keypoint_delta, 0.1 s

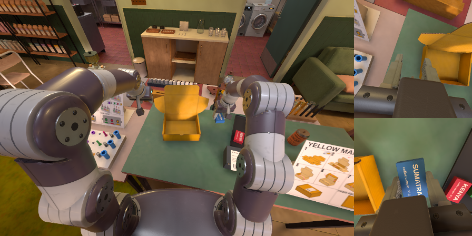R 247 573 515, -3 99 16, 100 2 6, 49. L -150 422 485, 3 85 53, 100 -1 -3, 40. Base. Head 0 49. Camera 679, 0 75 66, 100 0 0

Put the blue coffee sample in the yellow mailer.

R439492488510502495501497501 L500500500500500500500500500 B500500500
